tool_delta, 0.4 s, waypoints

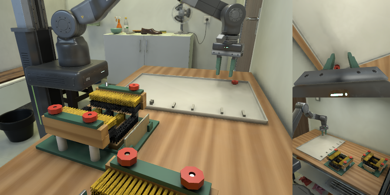R 322 227 813, -1 100 0, -81 0 59, 41. Base. Camera 301, 0 38 92, 100 1 0

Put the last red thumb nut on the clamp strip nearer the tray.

R410474521500500475500
